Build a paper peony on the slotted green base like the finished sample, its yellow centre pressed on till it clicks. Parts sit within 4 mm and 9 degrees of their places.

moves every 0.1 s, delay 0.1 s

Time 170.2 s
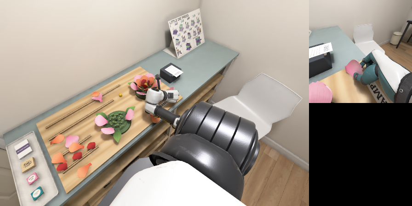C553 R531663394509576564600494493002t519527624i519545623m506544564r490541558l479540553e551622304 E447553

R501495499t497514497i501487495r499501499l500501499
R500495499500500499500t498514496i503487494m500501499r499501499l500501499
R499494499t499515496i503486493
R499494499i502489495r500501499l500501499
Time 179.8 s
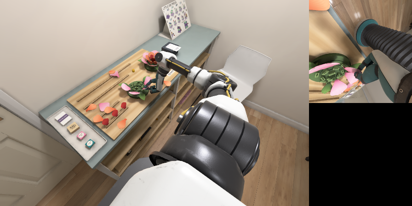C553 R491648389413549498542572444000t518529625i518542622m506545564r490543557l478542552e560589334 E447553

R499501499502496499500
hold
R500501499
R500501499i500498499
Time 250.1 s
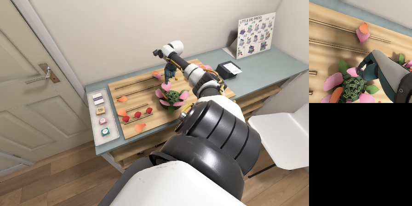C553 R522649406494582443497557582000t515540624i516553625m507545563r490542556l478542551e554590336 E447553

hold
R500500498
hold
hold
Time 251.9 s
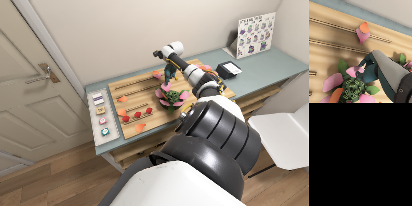C553 R522650406494582443497557582005t515533624i516561625m506543573r490540564l479539559e553591336 E447553

R500497500m500500501
R501493508
R502487516500500499500t500493500i499507500
R500472516t500487500i499513500
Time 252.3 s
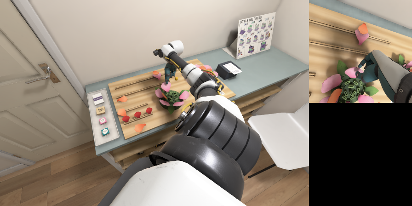C553 R522648410494582443497557582007t515531624i515563625m506543574r490540565l479539560e548591339 E447553

R497461512500500500500
R497472505i500507500
R499491499
R500501497
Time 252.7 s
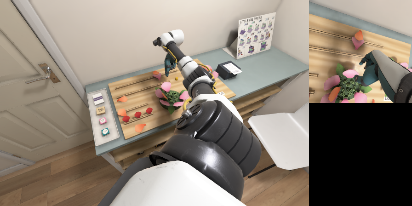C553 R522639413494582443497557582024t515520624i515574625m506543574r490540565l479539560e544587341 E447553

hold
R500499498
hold
hold
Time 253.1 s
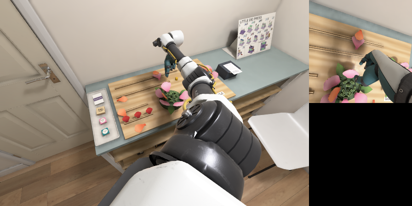C553 R522639413494582443497557582024t515520624i515575625m506543574r490540565l479539560e544588341 E447553

B500498501
B498493504
B496486509
B494479515
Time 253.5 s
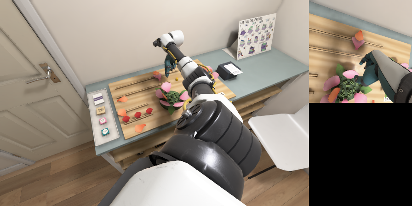C553 R523639414494582443497557582024t515520624i515575625m506543574r490540565l479539560e545588342 E447553

B493473519
B492468521
B491465523
B491464524
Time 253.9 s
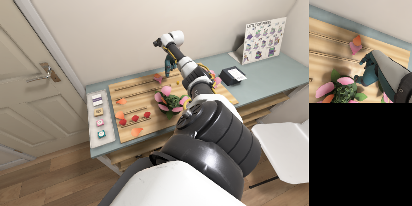C553 R522639413494582443497557582024t515520624i515575625m506543574r490540565l479539560e544587341 E447553

B491464525
B491466524
B491469522
B493473518
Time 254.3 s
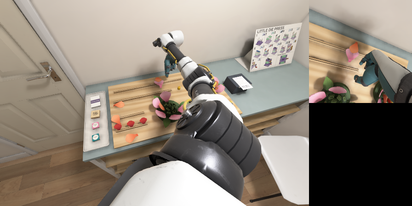C553 R522639413494582443497557582024t515520624i515575625m506543574r490540565l479539560e544588341 E447553

B495478514
B496485510
B498493506
hold
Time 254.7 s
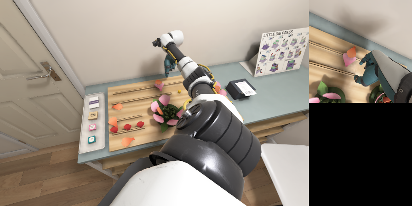C553 R521639412494581442497558582024t515520624i515575625m506543574r490540565l479539560e543588340 E447553

hold
hold
hold
hold
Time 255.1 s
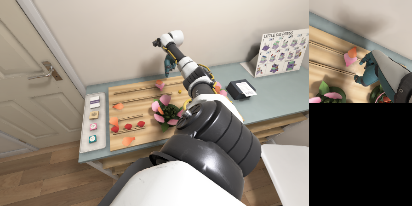C553 R522639413494582443497557582024t515520624i515575625m506543574r490540565l479539560e545588342 E447553

hold
hold
hold
hold
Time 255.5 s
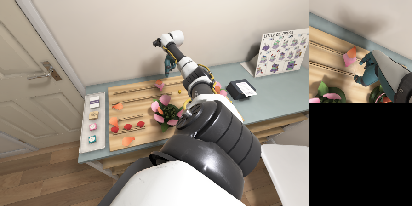C553 R522639413494582443497557582024t515520624i515575625m506543574r490540565l479539560e544588341 E447553

hold
R500498498500501500500
R498499501502509499500
R495500505504518497500
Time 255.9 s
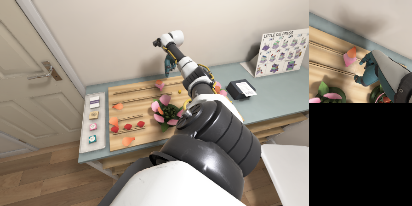C553 R521639414492582444501557582024t515520624i515575625m506543574r490540565l479539560e544588341 E447553

R494501507506525497500
R492501507507529497500
R493502507508531497500
R493502507508530497500
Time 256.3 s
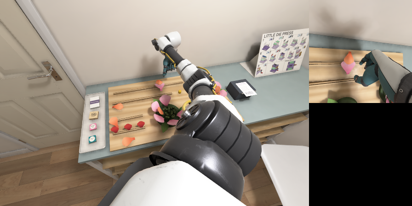C553 R518641418476587458536548580024t515520624i515575625m506543574r490540565l479539560e545591339 E447553

R494502506509530498500
R493501505509531499500
R494502504510531499500
R494502503510530500500
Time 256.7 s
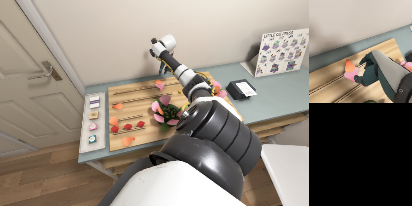C553 R515642422465592482568538563024t515520624i515575625m506543574r490540565l479539560e544595337 E447553

R495502501511530501500
R495502500511530501500
R496502499512530502500
R496503499512529502500
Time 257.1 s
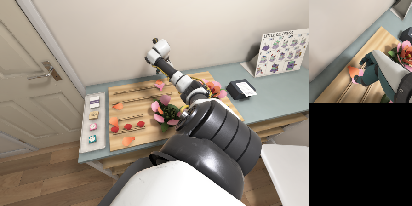C553 R513644424462592512588531535024t515520624i515575625m506543574r490540565l479539560e542600334 E447553

R496504498513529503500
R496506497513529503500
R497511495513527504500
R497516495512524504500
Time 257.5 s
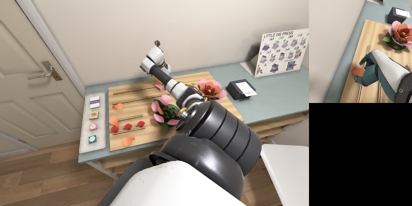C553 R512647424469585542595532504024t515520624i515575625m506543574r490540565l479539560e538606330 E447553

R499521497508515502500
R499521498503506501500
R500513499
hold
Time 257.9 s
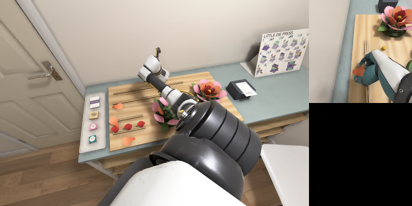C553 R512655424474582552594534493024t515520624i515575625m506543574r490540565l479539560e534610327 E447553

hold
R500498498
hold
R500499499
R501500499
R501503499
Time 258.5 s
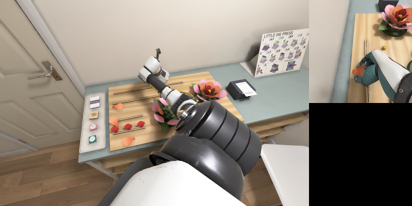C553 R512655424474582552594534493024t515520624i515575625m506543574r490540565l479539560e533610327 E447553

R501505499
R500507499
R499506498
R499506498
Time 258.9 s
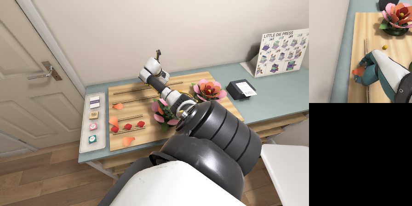C553 R512658424474582552594534493024t515520624i515575625m506543574r490540565l479539560e532610326 E447553

R500504499
R499503497
R496500494
R494499492
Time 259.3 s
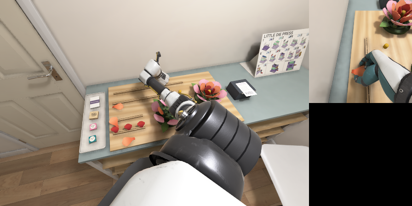C553 R512661424474582552594534493024t515520624i515575625m506543574r490540566l479539560e532611326 E447553

R494498491
R496495493500500499500
R499489497500501498500
R501487499500500495500
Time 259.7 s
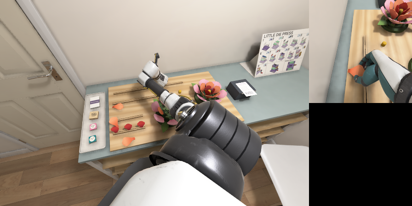C553 R510660421475582552594533493024t515520624i515575625m506543574r490540565l479539560e532612325 E447553

R501491499500500491500
R500496497499500487500
R499497497499500485500
R500497497499500486500
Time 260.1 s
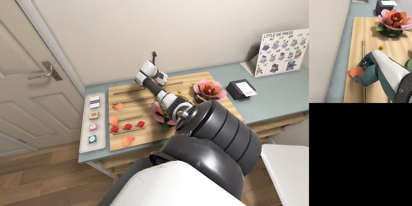C553 R511657421486585551598520493024t515520624i515575625m506543574r490540565l479539560e525612325 E447553

R500497497500500489500
R500497498500500493500
hold
hold
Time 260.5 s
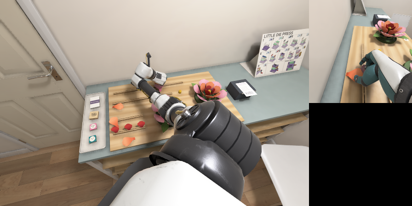C553 R511657421498587550600506493024t515520624i515575625m506543574r490540566l479539560e520612325 E447553

R501498498
hold
hold
R499485500501493498500t500499501
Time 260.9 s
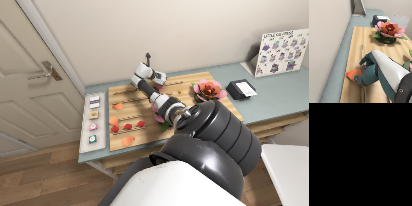C553 R511657420498587550600506493024t515520624i515575625m506543574r490540566l479539560e520612325 E447553

R499474500501486497500
R500480498501480497500t500499500
R501496496500479498500
R501512497500486499500
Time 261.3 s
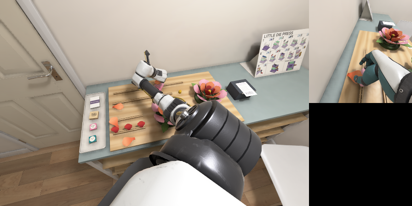C553 R511651420491586550599503513026t515519625i515575625m506543574r490540566l479539560e531614322 E447553

R500518498500494500500
R499513499
R499504499
hold
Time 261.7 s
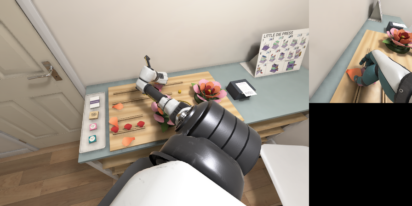C553 R511657420487586549597503522026t515518624i515575625m506543574r490540566l479539560e532616320 E447553

hold
hold
R499499499501500497500
R499500499501500494500
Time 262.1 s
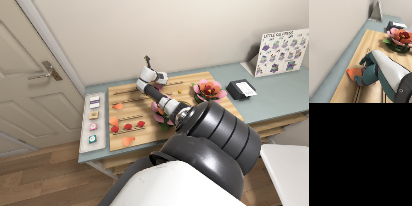C553 R511657420488586549597501522026t515518624i515575625m506543574r490540566l479539560e531616320 E447553

R498500498501500493500
R498500498502500493500
R498502499
R499504499
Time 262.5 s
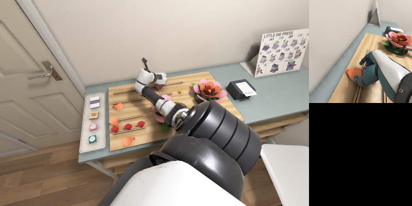C553 R511658420495586550597492522026t515518624i515575625m506543574r490540566l479539560e527617319 E447553

R500503499
R500503499
hold
hold
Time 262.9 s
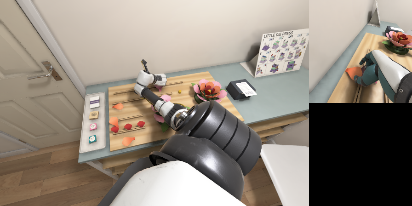C553 R510660420495586551597492522026t515518624i515575625m506543574r490540566l479539560e526617319 E447553

hold
Rt500505500i500495500
hold
Rt500505500i500495500
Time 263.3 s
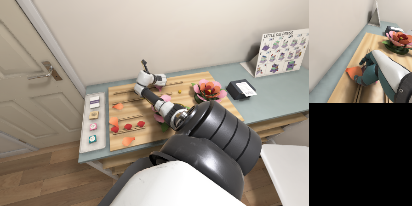C553 R510660420495586551597492522021t515522624i515571626m506543574r490540566l479539560e526617319 E447553

Rt500504500i500494500
Rt500504500i500494500
Rt500504500i500494500
Rt500504500i500494500
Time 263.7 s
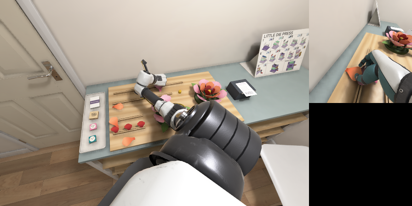C553 R510660420495586551597492522013t515527624i515565626m506543574r490540566l479539560e526617319 E447553

Rt500504500i500494500
Rt500504500i501494500
Rt500504500i501494500
Rt500504500i501494500
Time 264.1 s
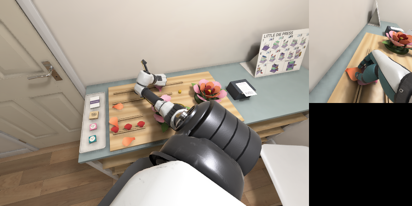C553 R510660420495586551597492522004t515531624i516557626m506543574r490540566l479539560e526617319 E447553

Rt500505500i501494499
Rt500505500
Rt500505500i500497500
Rt500505500
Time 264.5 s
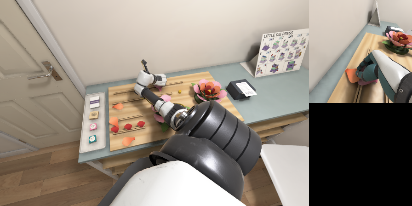C553 R510660420495586551597492522000t515537624i517552625m506543574r490540566l479539560e526617319 E447553

Rt500505500
R500497499
Rt500507497i501492497m500500499l500500499
R500497498t501514495i502485495m500500497r500500497l501500497
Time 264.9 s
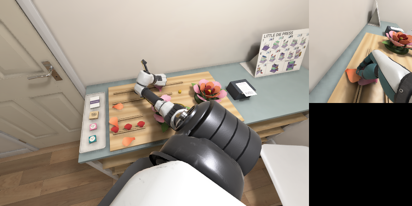C553 R510660420495586551597492522000t515540625i517551626m506543574r490540566l479539559e527617319 E447553

R500496498t502518493i504481492
R500495499t502517493m500500497r500500497l501501497
R500493499m500500497r500500497l501501497
R500493499t502513495i503487495m500500497r500500497
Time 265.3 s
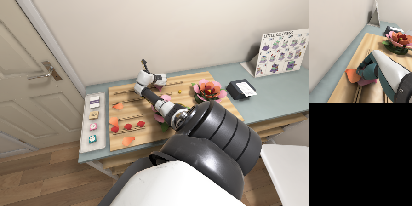C553 R510659420495586550597492522000t515541624i517550625m506543570r490540562l479540555e527617319 E447553

R500493499t501504499i501496499m500500497r500500497l500500498
R500493499t501502499i500497499m500500497r500501497l500500498
R500492499m500501498r500501499l500501499
R500493499t500504498i500497499m500501500r500502500l500501500
